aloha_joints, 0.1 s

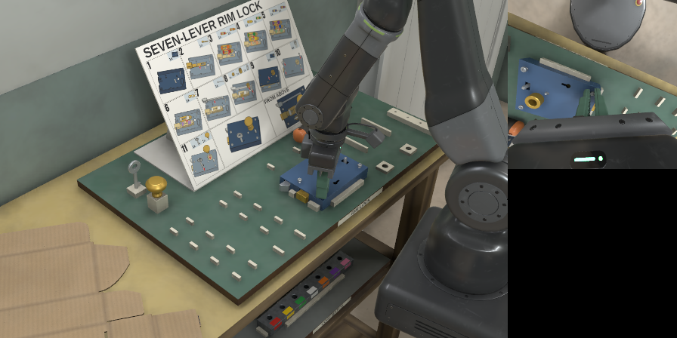R joints -4 32 123 0 25 169, 358 -44 881, 0 0 -100, -27 96 0, 8. Torso joints 480. Base. Camera -36 885 1694, 40 -68 -61, -85 -52 2
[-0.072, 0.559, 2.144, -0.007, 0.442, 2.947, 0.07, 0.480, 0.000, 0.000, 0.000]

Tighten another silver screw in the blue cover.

[-0.073, 0.560, 2.142, -0.008, 0.443, 2.950, 0.21, 0.480, 0.000, 0.000, 0.000]
